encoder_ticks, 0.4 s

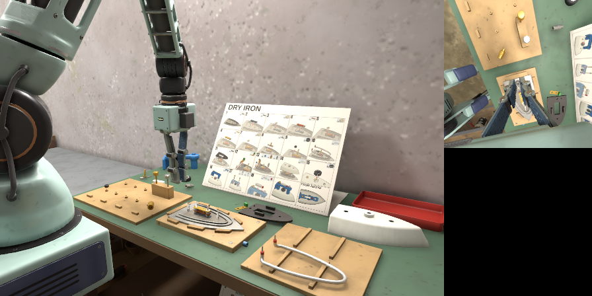R joints 23 25 44 120 -24 44 -56, 422 102 951, 1 0 -100, 100 3 1, 12. Torso joints 368. Base. Camera -108 -480 1204, 75 62 -23, 63 -78 -2
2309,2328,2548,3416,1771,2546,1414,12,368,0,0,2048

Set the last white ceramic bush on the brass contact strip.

2402,2341,2534,3457,1736,2503,1340,0,368,0,0,2048
